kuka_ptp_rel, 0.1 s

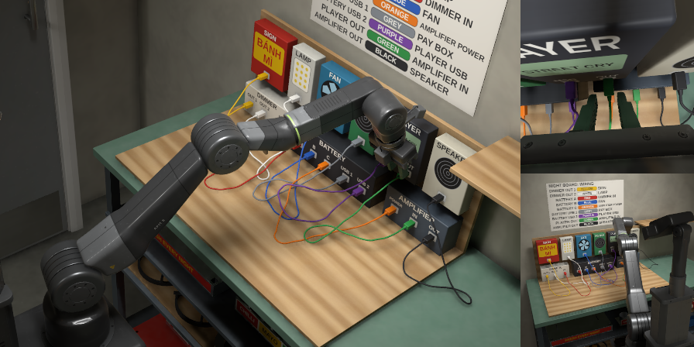R joints 14 57 17 7 82 -15, 813 -235 188, 42 1 -91, 1 -100 0, 28. Torso joints 310. Base. Camera -456 -1138 1357, 53 58 -63, 77 -63 7

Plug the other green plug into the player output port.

PTP_REL {A1 -0.40, A2 -4.67, A3 6.88, A4 -0.01, A5 -2.85, A6 0.08}
